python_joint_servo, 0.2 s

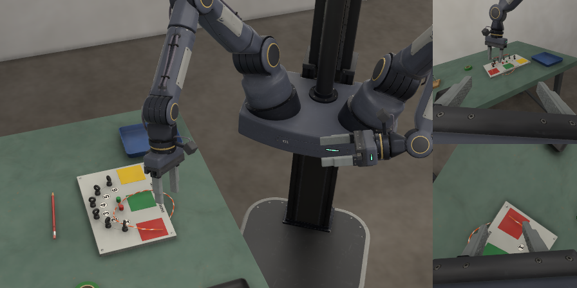R joints 16 31 3 88 -14 43 98, 558 -320 964, 27 13 -95, 93 -29 22, 58. L joints 7 25 -3 121 75 65 19, 419 50 1074, 19 -97 -18, -96 -14 -25, 110. Torso joints 537. Camera 1802 107 2233, -74 -18 -64, -25 97 2
right.servo_j([0.274, 0.549, 0.047, 1.537, -0.238, 0.749, 1.713])
right.gripper.move(0.058)
left.servo_j([0.118, 0.437, -0.052, 2.106, 1.310, 1.132, 0.333])
left.gripper.move(0.110)
torso.move(0.537)

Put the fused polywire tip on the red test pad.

right.servo_j([0.054, 0.385, -0.128, 1.802, -0.477, 0.524, 1.974])
right.gripper.move(0.060)
left.servo_j([0.118, 0.438, -0.052, 2.105, 1.310, 1.131, 0.334])
